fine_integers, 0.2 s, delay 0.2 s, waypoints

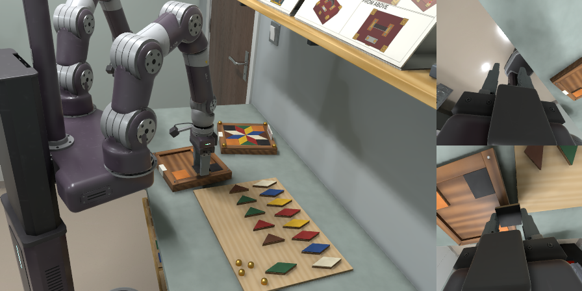R 348 -99 75, 0 -1 -100, -26 -97 1, 49. L 325 370 159, 1 0 -100, 30 -95 0, 42. Base. Camera -314 -972 756, 56 67 -48, 79 -61 6
34805,-9860,7545,31020,-4080,103,4908,32544,37014,15923,31032,4727,182,4194,0,0,0

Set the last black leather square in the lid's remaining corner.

33504,421,7456,31218,-3532,-8,4295,32516,36980,15938,31113,4655,181,4194,-12,21,1
